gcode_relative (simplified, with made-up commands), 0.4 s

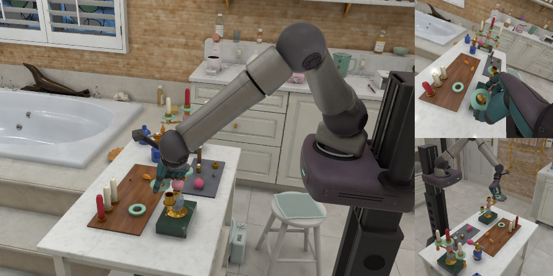R 554 130 1024, 34 -4 -94, -12 -99 0, 33, tips 15 14 125, 15 80 125, 6 44 64, -10 41 57, -21 40 52. Base. Camera 311 981 1602, 12 -89 -44, -99 -15 4

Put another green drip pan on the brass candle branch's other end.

G91 G1 X-13.4 Y2.8 Z-11.5 A0.1 B-0.3 C-0.9 S18.7
M100 (middle) 0.0 0.7 -0.9
M100 (little) -0.8 1.6 -1.4
